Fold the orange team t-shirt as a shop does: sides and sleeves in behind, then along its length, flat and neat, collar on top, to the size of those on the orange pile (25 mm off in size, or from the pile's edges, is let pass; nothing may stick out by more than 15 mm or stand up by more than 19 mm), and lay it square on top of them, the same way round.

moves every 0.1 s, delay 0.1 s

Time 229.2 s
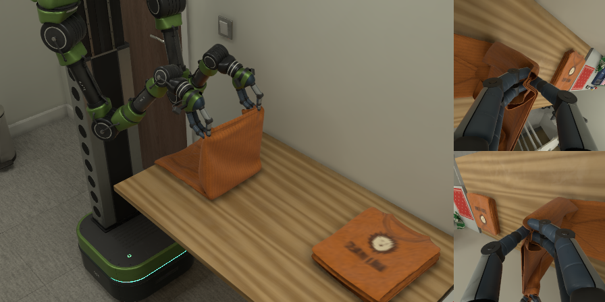C535 R483757642538586467435550557000t500492646i512506647m488506647e390776687 L528757684542586473573450453000t500507646i512494647m488494647e454779755

R486499512 L486499512 B511501500
R486498512500501500500 L486499512 B511501500
R488499511 L488499511 B510501500
R490500509 L490500509 B509501500
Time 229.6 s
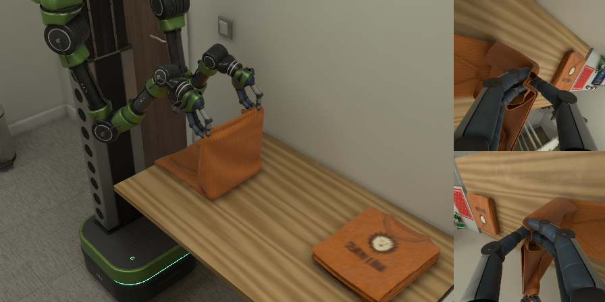C535 R483757643538586467435550557000t500492646i512506647m488506647e390778686 L528757684542587473573450453000t500507646i512494647m488494647e455780755

R491500507 L491499507 B507501500
R492499506 L492500507 B506500500
R492499506 L493499506500501500500 B505500500
R494499505 L494499505 B504500500
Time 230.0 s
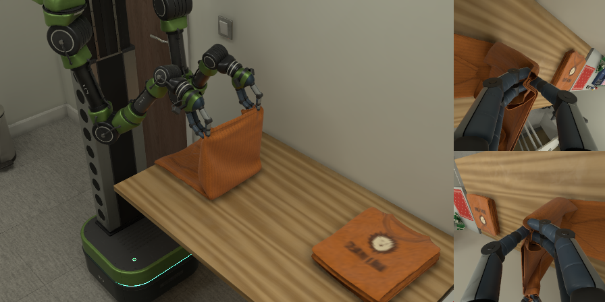C535 R483757643537587466435550557000t500492646i512506647m488506647e390778685 L528757684542587473573450453000t500507646i512494647m488494647e456781755

R496499503
hold
L498499501
R498499501
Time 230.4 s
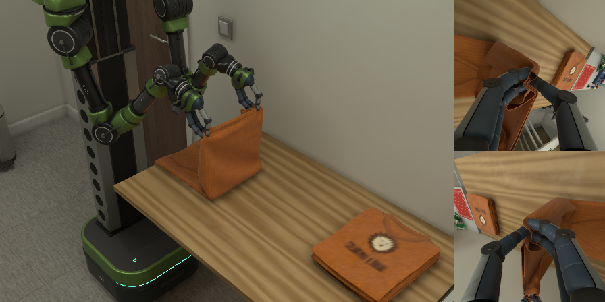C535 R482757643537587467435550557000t500492646i512506647m488506647e390779684 L527757685542587473572450452000t500507646i512494647m488494647e456781755

hold
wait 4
R499499500
R502496497501500501500 L502497498500500501500
R505493494 L506494495501500502500
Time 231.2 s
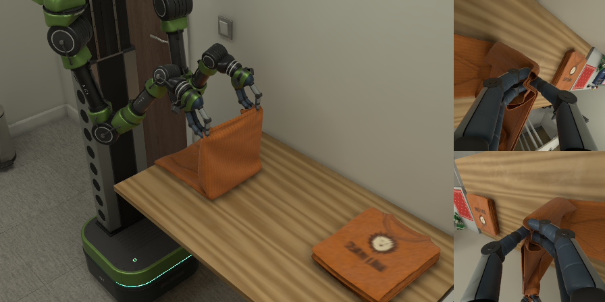C535 R482757643537587466435550557000t500492646i512506647m488506647e390779684 L527757685542587473572450452000t500507646i512494647m488494647e456781755

R509491491502500502500 L510491492502500503500
R511491489503500503500 L513489490502499503500
R513489487503500503500 L514489488502499503500
R514489485503500504500 L515489486502499504500
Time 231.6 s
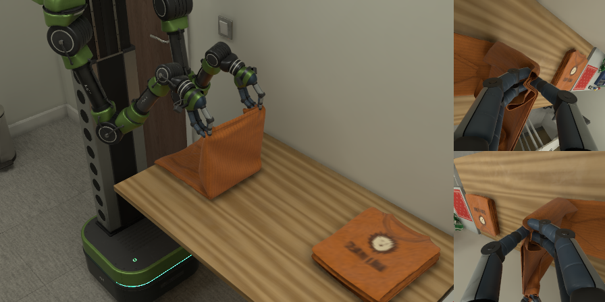C535 R485755641535588468434548558000t500492646i512506647m488506647e395777682 L530755682540588474574453452000t500507646i512494647m488494647e460780750

R515489484503500504500 L515489485503499505500
R516490482504500504500 L517490484503500505500
R517492480505500505500 L518492482504500505500
R518493479505500505500 L519493480504500506500
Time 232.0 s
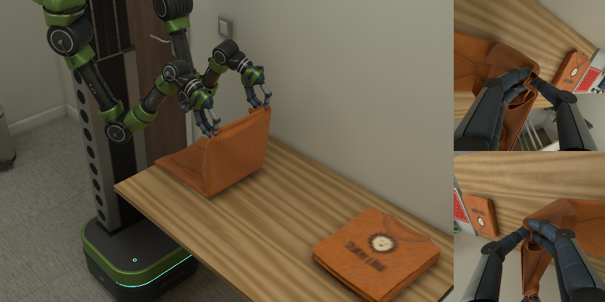C535 R490752636531591472432542560000t500492646i512506647m488506647e405773678 L535752678535591477577458451000t500507646i512494647m488494647e468777740

R519494478505500506500 L520494478504500506500
R520495478505500506500 L520495478504500507500
R520499478505500505500 L520499478504500506500
R519503479504500505500 L519503480503500505500
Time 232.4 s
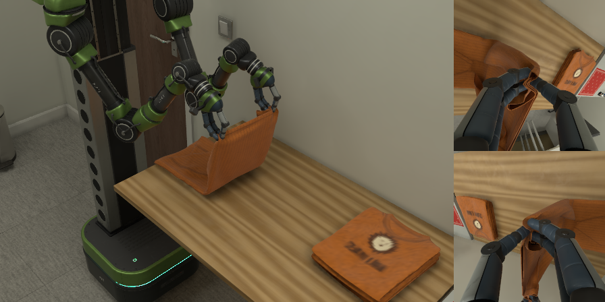C535 R496751629525594477430534562000t500493646i512506647m488506647e414768672 L541751671529594482579466449000t500507646i512494647m488494647e477771731

R518511480504500504500 L518511480503500505500
R517518481503500504500 L517518481502500504500
R516525481503500503500 L516525482502500504500
R515529482503500503500 L516529483502500504500
